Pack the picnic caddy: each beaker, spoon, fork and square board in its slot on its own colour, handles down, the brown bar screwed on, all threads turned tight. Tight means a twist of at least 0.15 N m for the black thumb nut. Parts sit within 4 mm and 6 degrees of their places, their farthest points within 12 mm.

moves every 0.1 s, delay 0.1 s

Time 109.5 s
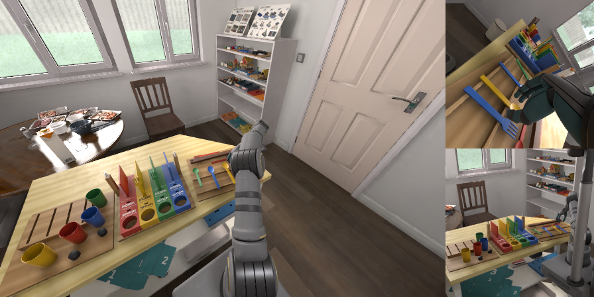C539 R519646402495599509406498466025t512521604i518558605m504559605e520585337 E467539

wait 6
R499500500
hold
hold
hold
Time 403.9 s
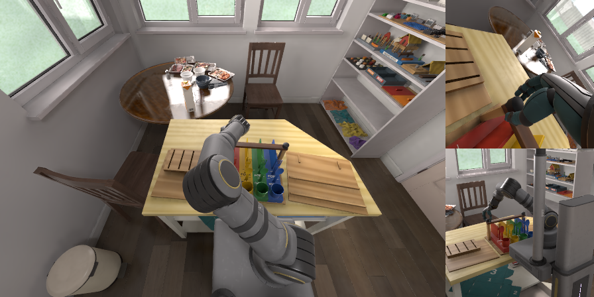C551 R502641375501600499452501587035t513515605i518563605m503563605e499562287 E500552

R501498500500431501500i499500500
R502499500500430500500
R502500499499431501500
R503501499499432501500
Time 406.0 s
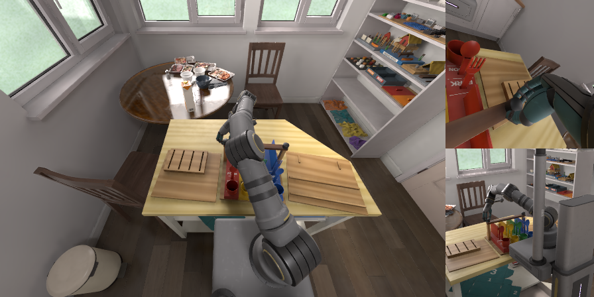C552 R502640375500600500412500452023t513520605i517556605m503555605e514580314 E500552

R501499500500502500500i500494498
R501499500500513500500t501513497i500492498m500495499
R500499500500526500500m500495499
R500499500500541500500e485475477
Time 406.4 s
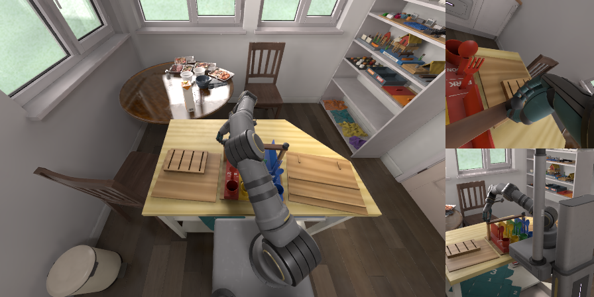C552 R502640375500600500407500463021t512521604i518556605m504555605e513577312 E500552

R500499500500552500500
R500499500500558500500t502514497
R500499500500560500500t502515496
R500499500500561500500i499492498
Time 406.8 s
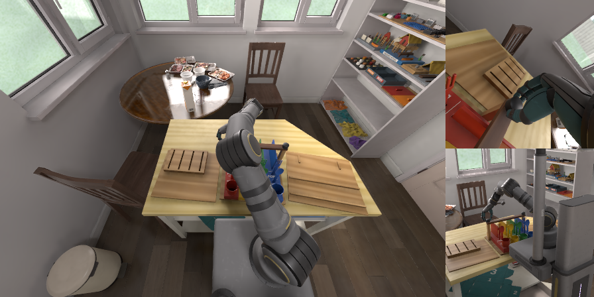C552 R502640375500600500401500516021t513521605i518555605m504554605e508570305 E500552

R500499500500561500500e479480456
R500499500500561500500
R500500500500560500500
R501500500500560500500e467507460
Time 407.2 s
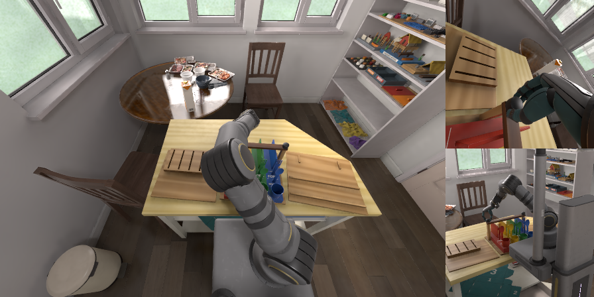C552 R502640375500600499443501582021t513521604i517556605m503555605e500562287 E500552

R501500500501559500500
R500499501501554499500
R500499501501545499500
R500499501501529499500
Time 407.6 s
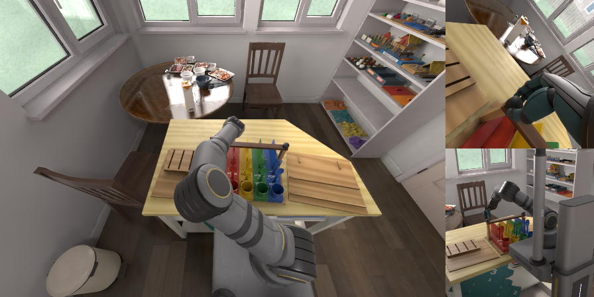C552 R502640375499600499503501600021t513522604i518556606m503555605e487570277 E500552

R500499501501515499500
hold
hold
hold
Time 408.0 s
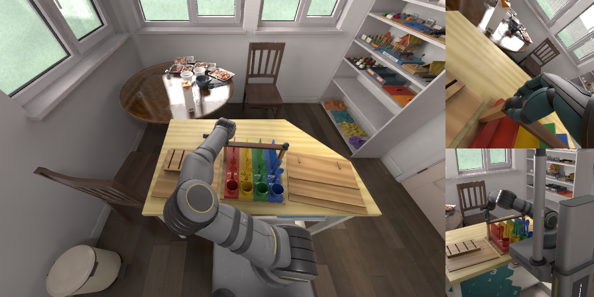C551 R502640375500600500516500599021t513522604i518556606m503555606e483575275 E500552

hold
R501499501500499500500t501507499i500495499m500497499
R501499501499498501500t501500500i501500500m500499500
R501499500499496501500t500499500i500501500m500501500
R500499500500495500500t500499500i500502500m500502500
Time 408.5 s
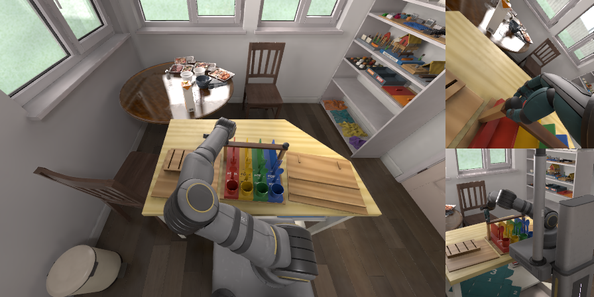C552 R502640376500600500514500599023t513520605i518557606m503556606e484574275 E500552

R500500500500492500500t500499500i499503500m500503500
R500500500500489500500t500498500i500503500m500503500
R501500500499478500500t500495500i500505500m500507500
R502500500499466500500t500496500
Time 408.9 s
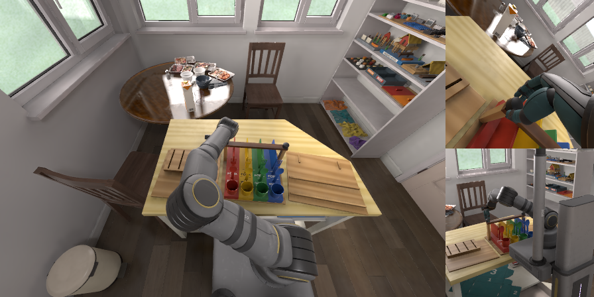C551 R501640375500600500501500600029t513518605i518561606m503560606e487570277 E500552

R502500500500452500500e541468527
R502499500500441501500m500501500
R501498500501434501500
R501498500501432501500
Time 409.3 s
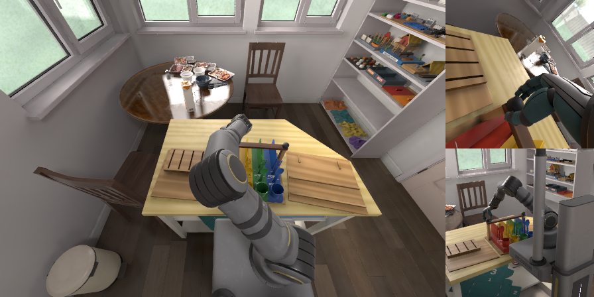C551 R501641375501600499452501588035t513515605i518563606m503564606e497562284 E500552

R501498500501431501500e524517547
R502499500500431501500
R502500499499431500500
R503501499499432500500
